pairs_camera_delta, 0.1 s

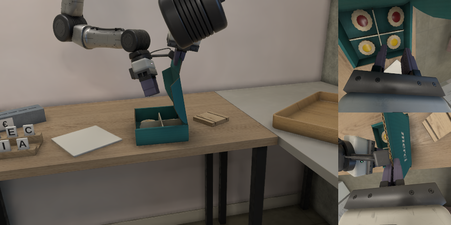R 28 -167 917, -23 78 59, 97 15 18, 2. L -56 -69 945, 30 95 4, -19 10 -98, 34. Base. Camera 1181, -4 -95 -32

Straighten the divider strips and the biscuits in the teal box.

R: position x=+0 y=+0 z=+0 rotation rx=+0.1 ry=-0.1 rz=+0.2 grip=-2 | L: position x=+2 y=-28 z=+22 rotation rx=+1.2 ry=+6.9 rz=-5.2 | base forward=+0 left=+0 turn_left=+0.0
